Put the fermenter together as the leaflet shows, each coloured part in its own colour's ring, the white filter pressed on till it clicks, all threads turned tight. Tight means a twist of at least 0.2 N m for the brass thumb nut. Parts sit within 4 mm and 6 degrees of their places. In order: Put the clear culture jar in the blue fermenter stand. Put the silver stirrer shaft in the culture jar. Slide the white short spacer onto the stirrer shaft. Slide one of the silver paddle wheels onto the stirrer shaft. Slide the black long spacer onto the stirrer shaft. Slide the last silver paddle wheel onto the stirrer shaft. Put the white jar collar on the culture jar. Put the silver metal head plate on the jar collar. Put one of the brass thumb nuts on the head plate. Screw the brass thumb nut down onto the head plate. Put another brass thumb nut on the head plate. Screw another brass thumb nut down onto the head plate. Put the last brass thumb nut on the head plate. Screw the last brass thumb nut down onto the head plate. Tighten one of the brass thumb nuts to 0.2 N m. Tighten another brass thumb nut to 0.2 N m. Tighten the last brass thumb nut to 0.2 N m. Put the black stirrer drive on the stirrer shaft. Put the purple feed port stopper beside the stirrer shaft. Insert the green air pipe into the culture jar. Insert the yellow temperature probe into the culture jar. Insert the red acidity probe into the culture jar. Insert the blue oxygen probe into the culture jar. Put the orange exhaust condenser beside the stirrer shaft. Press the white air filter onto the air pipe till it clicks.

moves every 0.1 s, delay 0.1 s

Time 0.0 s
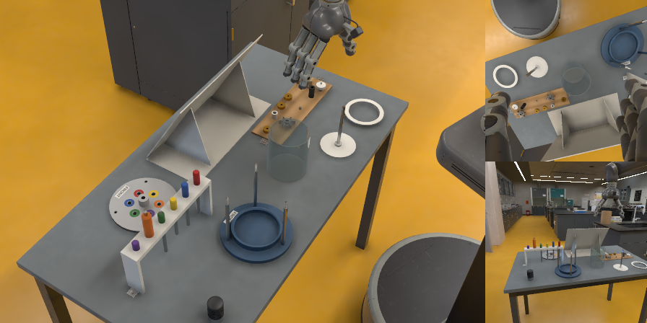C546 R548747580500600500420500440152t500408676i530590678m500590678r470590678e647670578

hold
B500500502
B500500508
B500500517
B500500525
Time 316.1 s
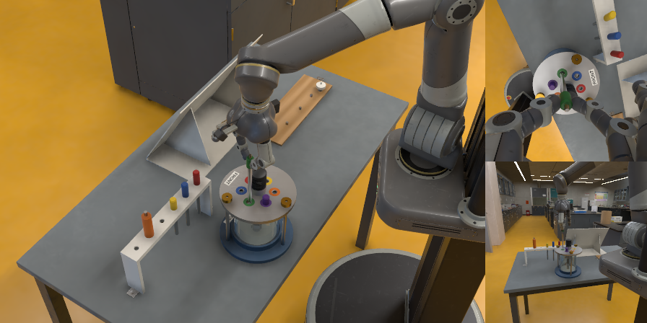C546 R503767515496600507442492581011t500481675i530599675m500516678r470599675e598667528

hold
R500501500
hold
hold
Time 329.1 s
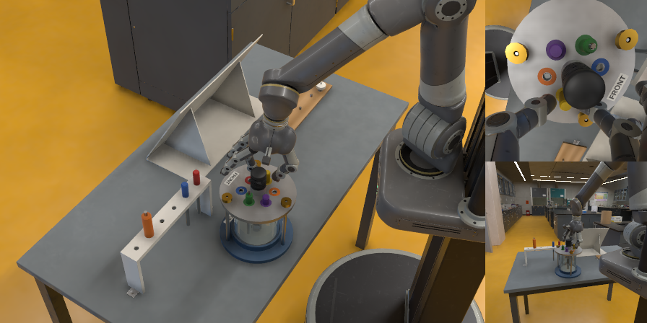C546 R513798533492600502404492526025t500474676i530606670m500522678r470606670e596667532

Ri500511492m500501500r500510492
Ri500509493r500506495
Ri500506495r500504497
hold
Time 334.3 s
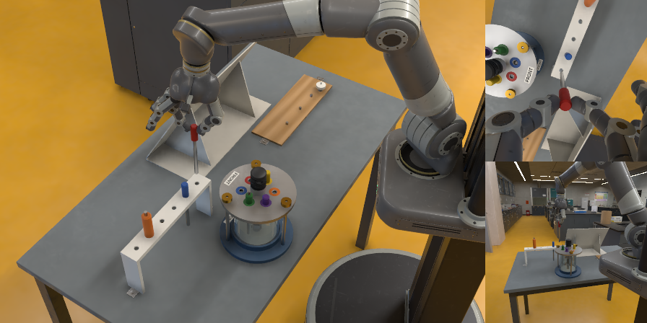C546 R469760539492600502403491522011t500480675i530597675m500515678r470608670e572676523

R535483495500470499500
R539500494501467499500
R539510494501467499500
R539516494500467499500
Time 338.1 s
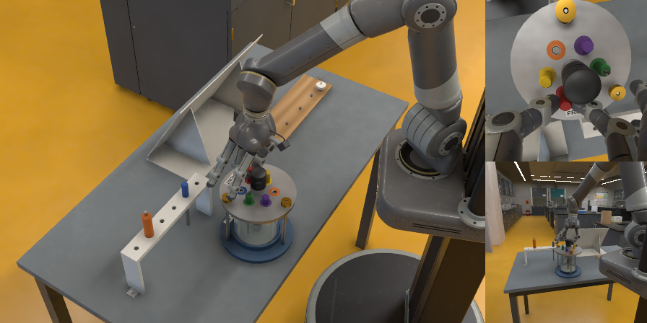C546 R503796534494600495430492429012t500480675i530596676m500515678r470608670e587669529

Rt500498500m500502500
Rt500496500m500502500
Rt500495500m500503500
Rt500494500i500514493m500506500r500508494
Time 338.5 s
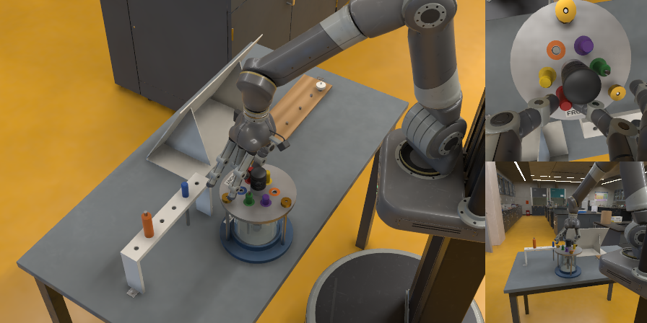C546 R503796534494600495430492429017t500478676i530596676m500518678r470608670e587669529

Rt500498500i500517491
Ri500516490r500509493
Ri500514490r500510492
Ri500513490r500508493
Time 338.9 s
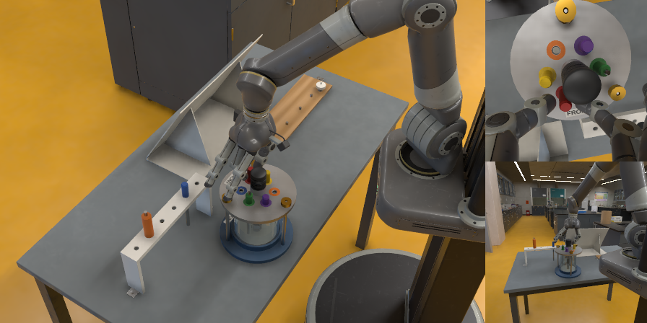C546 R503796534494600495430492429026t500474676i530611668m500523678r470616664e587669529

hold
Ri500505496r500502498
Rr500505496
hold
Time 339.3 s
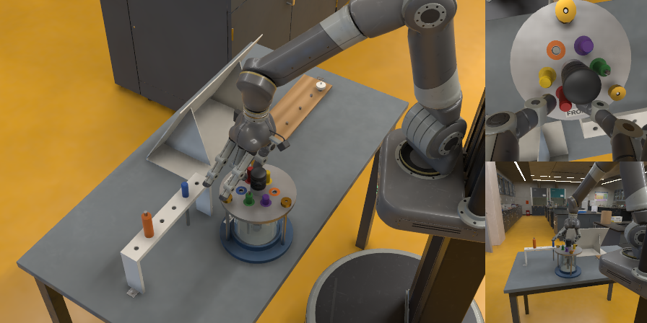C546 R503796534494600495430492429026t500474676i530624658m500524678r470621661e587669529

R500497500t500498500m500502500r500503497
R499485500500499500500
R494473500499496499500
R478470498497487497500
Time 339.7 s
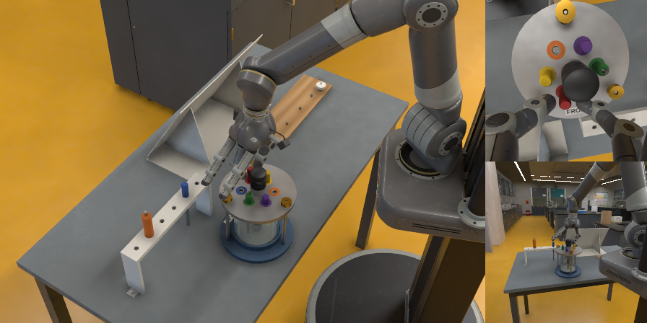C546 R503793534494600495430492429029t500473676i530624658m500525678r470625657e588669530

R461476495496478494500
R453493494496474492500
R453510494496474492500
R455518494496474492500
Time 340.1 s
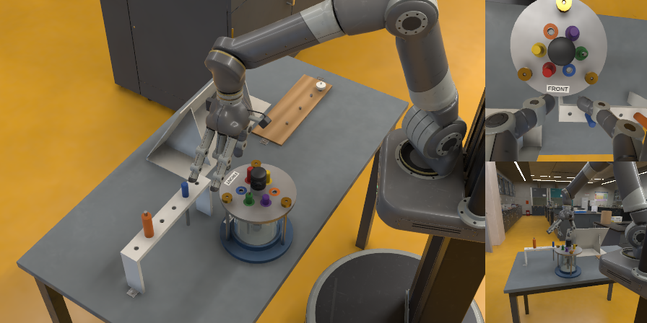C546 R489783532504599490453493412030t500472676i530624658m500526678r470625657e575674527

R454521494497474492500e437540510
R454522494498474492500e440544521
R460520496499478493500e449544515
R469516496499483495500
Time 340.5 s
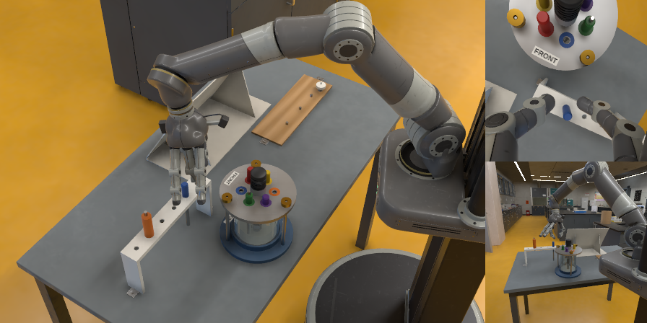C546 R469792529522597491490493401030t500472676i530624658m500526678r470625657e547691530

R482510496500490497500
R494504499500496500500
hold
hold
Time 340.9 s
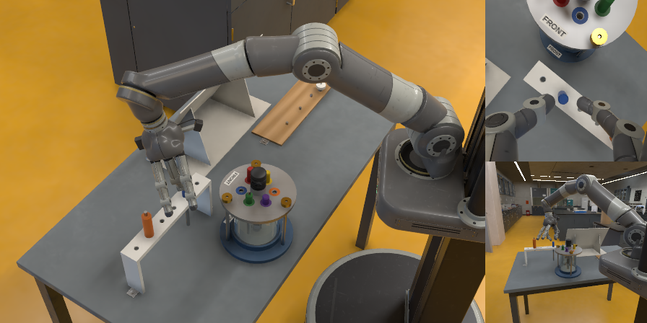C546 R460796528529596495507492401030t500472676i530624658m500526678r470625657e536703531

R499507500500501500500
R498515501
R499518501500501500500
R500517500
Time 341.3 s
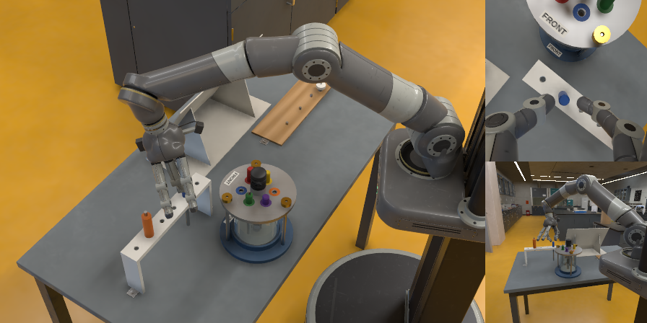C546 R460799528528596495507492401030t500472676i530624658m500526678r470625657e535704531

R500510500
hold
hold
R501500500
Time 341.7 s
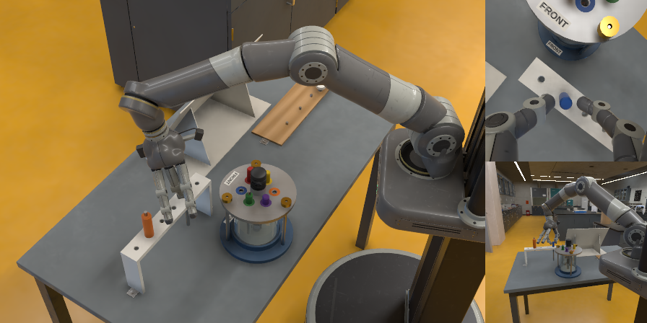C546 R460804528528596494506492400030t500472676i530624658m500526678r470625657e534705531

hold
R500500500t500504500m500495500
Rm500494500
Rt500504500m500494500
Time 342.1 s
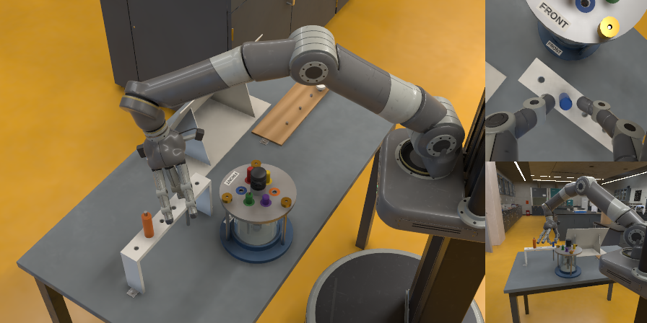C546 R460804528528596494506492400028t500473676i530624658m500525678r470625657e534705531

Rt500504500m500494499
Rt500504500m500494499
Rt500504500m500495500
Rt500504500m500499500
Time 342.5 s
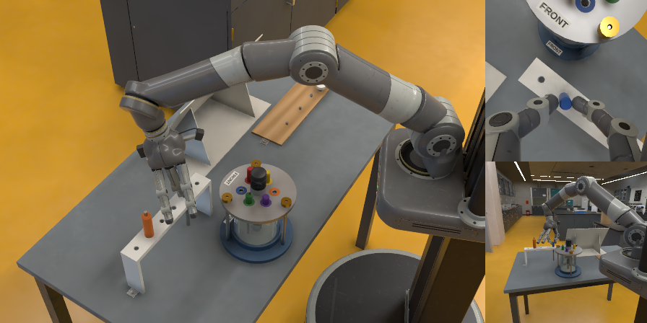C546 R460804528528596494506492400016t500478676i530624658m500517678r470625657e534705531

Rt500503499m500495498r500498502
Rt500507497i500496503m500488494r500493506
Rt500510496i500492507m500482492r500493506
R500498500i500490508r500492506
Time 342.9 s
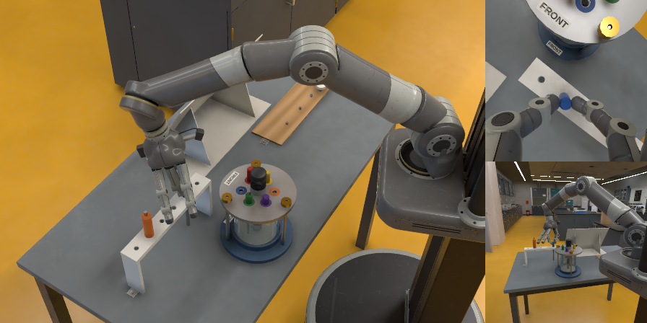C546 R460804528528596494506492400013t500479676i530623659m500516678r470623659e534705531

R500490500t500510496i500493506m500484494r500492506
R500479500i500494504r500492506
R501468500i500495503r500492505
R500459500i500497502r500492505
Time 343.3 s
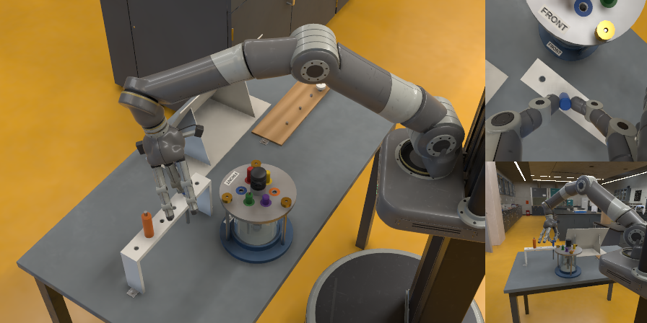C546 R460800528528596494506492400012t500480675i530611668m500515677r470613666e535704531

R500449500r500492505
R500442500r500492505
R501438500i500503498r500492504
R503438500
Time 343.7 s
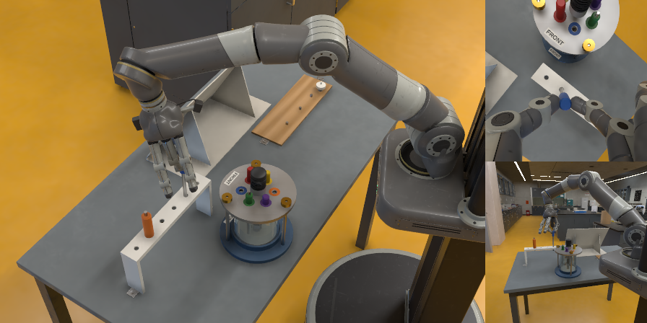C546 R460778528527596494506492400012t500480675i530605672m500515677r470603673e539699532

R512442499500501499500
R523450498500502499500r500497501
R534471496500502499500e531472495
R540494496500503499500
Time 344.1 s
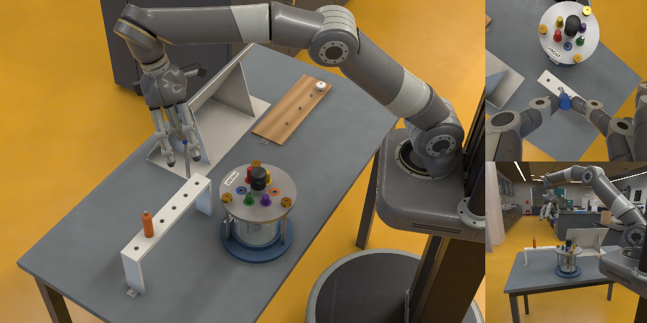C546 R465753528527596494505492400012t500480675i530605672m500515677r470597675e545692532

R542506496500503499500
R545512497500503499500
R546516497500503499500
R540515496500503499500
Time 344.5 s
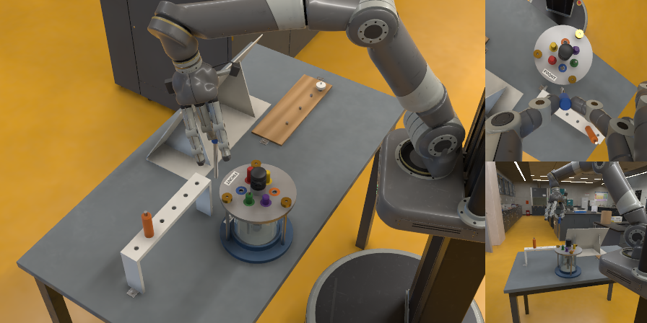C546 R484754526527596492500492400012t500480675i530605672m500515677r470595676e564679532

R529512497
R514506499
hold
R500500500
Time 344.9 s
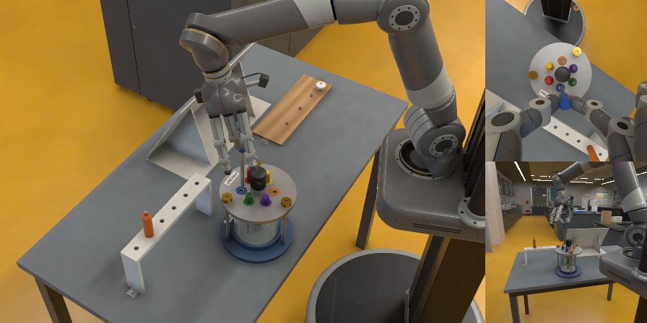C546 R497759525527596492497492400012t500480675i530605672m500515677r470595676e575673532

R500500500
R500501500
R499506501
R499511502
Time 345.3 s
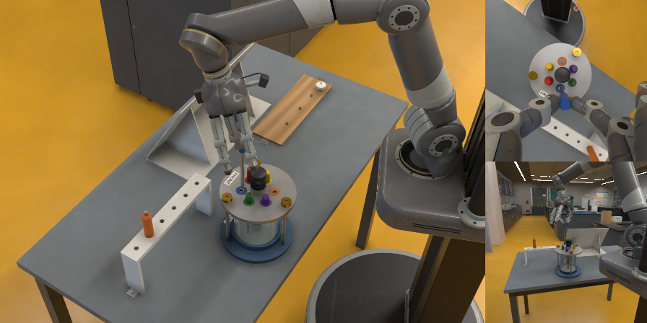C546 R497759525527596492497492400012t500480675i530605672m500515677r470595676e575673532

R499512502
R500511501
R500510500
R500509500
